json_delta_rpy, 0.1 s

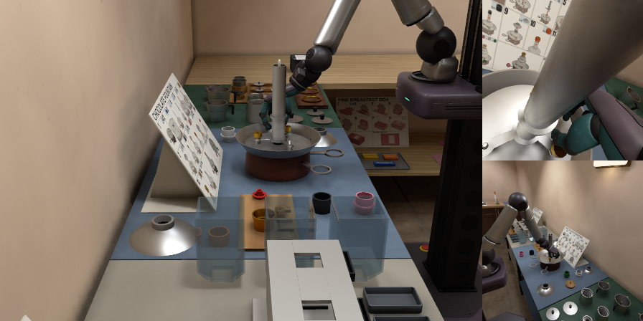R 552 99 122, 5 14 -99, 94 -35 0, 23, tips 17 30 124, 24 68 125, 6 68 126, -10 40 66, -22 39 60. Base. Camera 658 1598 642, 0 -92 -39, -100 0 -1

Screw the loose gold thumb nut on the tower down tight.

{"arm": {"position": {"x": -0.1, "y": -1.6, "z": -0.9}, "grip": 0.29, "thumb": {"thumb_x": -1.0, "thumb_y": -0.9, "thumb_z": 0.9}}}
